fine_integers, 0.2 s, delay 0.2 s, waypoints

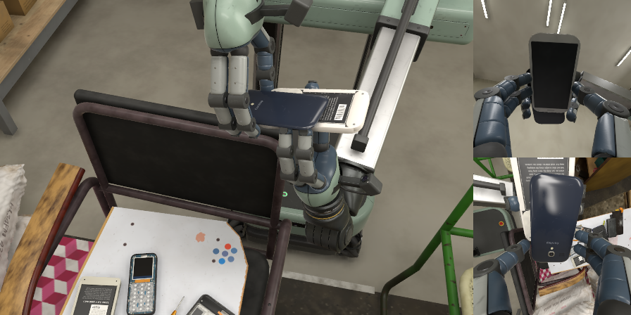R 637 -103 368, 16 25 -95, 98 -18 11, 66, tips 0 -42 145, 12 41 146, -12 41 146. L 643 -43 369, -2 -28 96, -99 16 2, 58, tips 0 38 145, 12 -37 146, -12 -37 146. Camera 1014 -54 739, -61 -12 -78, -19 98 0
63733,-10327,36772,-23065,-19430,-4387,6620,0,-4211,14482,1151,4143,14637,-1152,4095,14614,64331,-4313,36870,2169,-2176,13985,5771,0,3781,14513,1152,-3705,14618,-1152,-3694,14636

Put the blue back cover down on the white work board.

63744,-10569,36684,-23848,-17921,-4762,6628,0,-4242,14483,1152,4182,14639,-1152,4134,14616,64289,-4320,36933,2295,-2282,13972,4259,0,898,13721,1152,-1445,14129,-1152,-1437,14151
